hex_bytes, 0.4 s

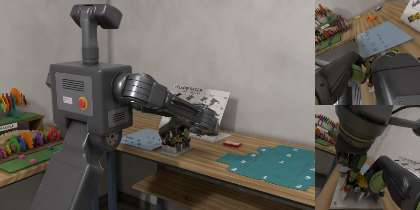R 94 585 1773, -54 75 38, -44 -64 63, 0, tips 21 44 80, 17 48 125, 6 44 75, -10 40 66, -23 39 59. L 61 608 1744, 14 97 22, 84 0 -54, 0, tips 13 -37 123, 17 -58 125, 7 -45 63, -11 -43 56, -22 -42 51. Base. Camera 664, 0 23 97, 100 0 0

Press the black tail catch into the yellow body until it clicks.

8028147EA800800800FFF80080080080080080080080080080080080080080080080C8037DC81481F80AFFF800800800800800800800800800800800800800800800800800800
